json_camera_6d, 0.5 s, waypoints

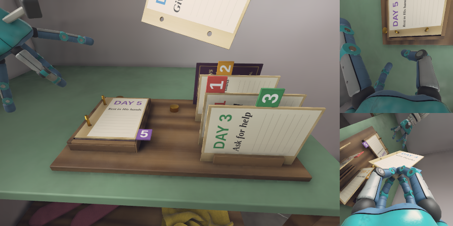R 108 -185 207, -87 28 40, 1 -81 58, 1, tips 0 -7 122, 7 0 123, 0 7 123, -7 0 122. L -225 -71 327, 38 53 76, 62 46 -63, 31, tips 0 23 123, 96 0 108, 0 -22 123, -96 0 108. Base. Head 12 34. Camera 234, 0 -83 -55
{"right": {"position": [0.108, -0.185, 0.207], "rotation": [-0.487, -0.512, -0.708, 0.006, -0.812, 0.583], "gripper": 0.001, "thumb": [0.000, -0.007, 0.122], "index": [0.007, 0.000, 0.123], "middle": [0.000, 0.007, 0.123], "ring": [-0.007, 0.000, 0.122]}, "left": {"position": [-0.225, -0.071, 0.327], "rotation": [0.684, -0.712, 0.158, 0.623, 0.458, -0.634], "gripper": 0.031, "thumb": [0.000, 0.023, 0.123], "index": [0.096, 0.000, 0.108], "middle": [0.000, -0.022, 0.123], "ring": [-0.096, 0.000, 0.108]}, "base": [0.000, 0.000, 0.000], "head": [0.201, 0.585]}

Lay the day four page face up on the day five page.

{"right": {"position": [0.048, -0.155, 0.179], "rotation": [-0.343, -0.763, -0.548, 0.291, -0.641, 0.710], "gripper": 0.000, "thumb": [0.000, 0.011, 0.109], "index": [-0.019, 0.000, 0.102], "middle": [0.000, -0.021, 0.102], "ring": [0.017, 0.000, 0.103]}, "left": {"position": [-0.225, -0.071, 0.328], "rotation": [0.685, -0.712, 0.156, 0.622, 0.460, -0.633], "gripper": 0.032, "thumb": [0.000, 0.023, 0.123], "index": [0.097, 0.000, 0.108], "middle": [0.000, -0.023, 0.123], "ring": [-0.097, 0.000, 0.108]}, "base": [0.000, 0.000, -0.001], "head": [0.201, 0.585]}
